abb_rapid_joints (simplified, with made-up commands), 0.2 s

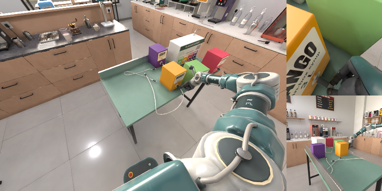R joints 73 74 -113 60 -62 32 -119, 508 -567 49, 29 57 -77, 27 -82 -51, 0, tips 15 35 124, 16 52 126, 6 44 68, -10 40 61, -21 40 55. Torso joints 832. Base. Camera 121 -37 686, 56 -24 -80, -40 -92 0
MoveAbsJ [73.3,73.7,-113.4,59.9,-62.3,31.5,-119.0], v10, fine, tool0;
g_MoveTo 0.0;
Set_thumb [15.2,34.8,124.5];
Set_index [16.5,52.3,125.8];
Set_middle [6.4,44.1,68.3];
Set_ring [-9.7,39.9,60.7];
Set_little [-21.0,39.9,54.6];
Set_torso [832.1];
Set_base [0.0,0.0,0.0];

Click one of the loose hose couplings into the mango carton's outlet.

MoveAbsJ [73.3,73.8,-113.3,60.0,-62.2,31.5,-119.1], v10, fine, tool0;
Set_thumb [19.2,67.3,109.3];
Set_index [23.4,17.9,106.9];
Set_middle [6.4,44.1,66.1];
Set_ring [-9.7,40.5,58.0];
Set_little [-21.0,40.5,52.5];
